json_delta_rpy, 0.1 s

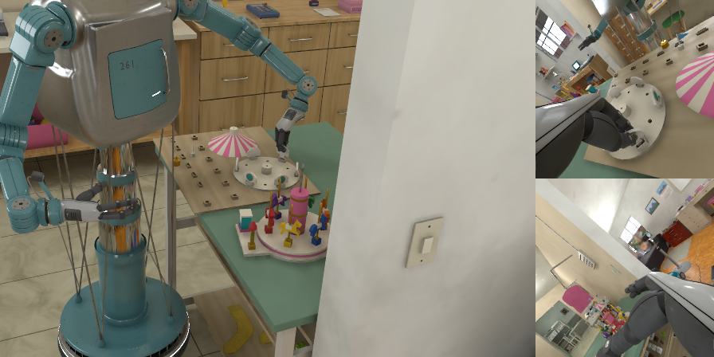R 347 -286 242, 6 100 6, 100 -5 -2, 96, tips 15 -12 123, 21 106 124, 4 106 125. L 295 484 74, 0 -1 -100, -10 99 -1, 1, tips 15 -39 125, 21 -54 127, 4 -56 125. Base. Camera 1417 -1162 1084, -50 71 -50, 79 61 7

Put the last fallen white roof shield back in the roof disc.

{"left": {"rotation": {"roll": 0.0, "pitch": 0.0, "yaw": 0.5}, "grip": 0.00}}
